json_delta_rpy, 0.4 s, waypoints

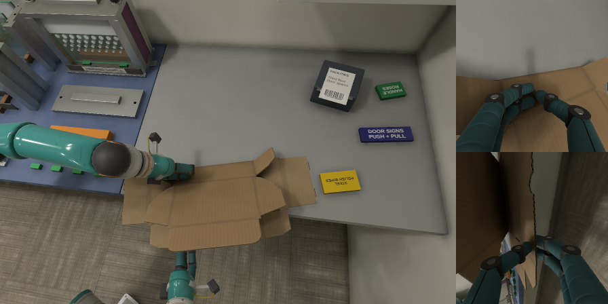R 505 -137 790, 65 59 -48, -36 -32 -88, 0, tips 0 -7 144, 12 7 146, -12 7 146. L 648 -24 824, 42 -22 -88, 47 -77 42, 1, tips 0 14 144, 12 -5 146, -12 -3 143. Base. Camera 544 -319 1505, 29 32 -90, 60 -79 -8

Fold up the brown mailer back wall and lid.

{"right": {"position": {"x": 1.0, "y": 0.9, "z": 0.1}, "rotation": {"roll": -0.1, "pitch": 0.0, "yaw": 0.0}, "thumb": {"thumb_x": 0.0, "thumb_y": 19.2, "thumb_z": -10.1}, "index": {"index_x": 0.0, "index_y": -20.7, "index_z": -11.7}, "middle": {"middle_x": 0.0, "middle_y": -21.8, "middle_z": -12.8}}, "left": {"position": {"x": 11.7, "y": 9.7, "z": 23.8}, "rotation": {"roll": -8.8, "pitch": -1.0, "yaw": -5.7}, "grip": 0.21, "thumb": {"thumb_x": 0.0, "thumb_y": 8.1, "thumb_z": 1.3}, "index": {"index_x": 0.0, "index_y": -11.1, "index_z": 0.6}, "middle": {"middle_x": 0.0, "middle_y": -21.0, "middle_z": 5.0}}}
